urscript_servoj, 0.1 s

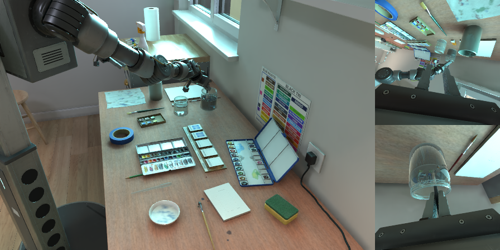R joints 47 12 -33 37 -8 -36 44, 796 -312 115, 69 -12 -72, 17 99 -1, 6. L joints 41 26 -34 72 -70 6 29, 582 104 222, 12 -87 -47, 98 18 -9, 26. Torso joints 853. Base. Camera -455 -1044 786, 70 48 -53, 57 -82 0
servoj([0.8193, 0.2161, -0.5814, 0.6427, -0.1349, -0.6316, 0.7704]) # right
rq_move(240) # right
servoj([0.7225, 0.4512, -0.5871, 1.2530, -1.2232, 0.1045, 0.5121]) # left
rq_move(194) # left
set_torso([0.853])
set_base([0.000, 0.000, 0.0000])

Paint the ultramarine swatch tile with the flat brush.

servoj([0.8739, 0.1940, -0.5764, 0.5134, -0.1413, -0.5614, 0.7503]) # right
rq_move(255) # right
servoj([0.7216, 0.4514, -0.5865, 1.2556, -1.2232, 0.1035, 0.5135]) # left
set_base([0.000, 0.000, -0.0001])
